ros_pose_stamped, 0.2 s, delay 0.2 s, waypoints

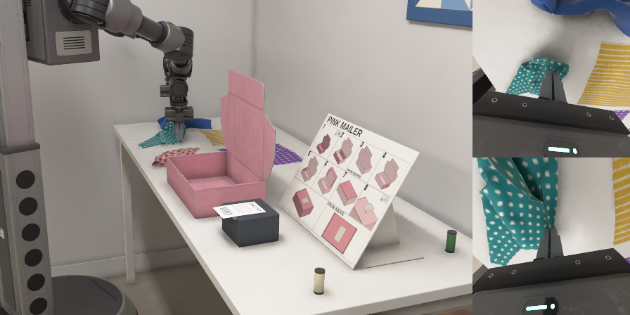R 551 -10 804, 6 9 -99, 83 -56 0, 2. L 608 103 870, -8 -11 -99, 80 -60 0, 2. Base. Camera -785 -1880 1412, 63 72 -29, 75 -66 1
right_pose: {position: {x: 0.5513, y: -0.0100, z: 0.8041}, orientation: {x: -0.881, y: -0.470, z: -0.047, w: 0.024}}
right_gripper: {position: 0.0016}
left_pose: {position: {x: 0.6076, y: 0.1027, z: 0.8697}, orientation: {x: 0.891, y: 0.448, z: -0.058, w: 0.031}}
left_gripper: {position: 0.0017}
base: {forward: 0.0000, left: 0.0000, turn_left: 0.000}

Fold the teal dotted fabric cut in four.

right_pose: {position: {x: 0.5461, y: -0.0165, z: 0.8249}, orientation: {x: -0.884, y: -0.464, z: -0.047, w: 0.023}}
right_gripper: {position: 0.0000}
left_pose: {position: {x: 0.6066, y: 0.1020, z: 0.8813}, orientation: {x: 0.884, y: 0.462, z: -0.054, w: 0.030}}
left_gripper: {position: 0.0000}
base: {forward: -0.0001, left: 0.0000, turn_left: 0.000}
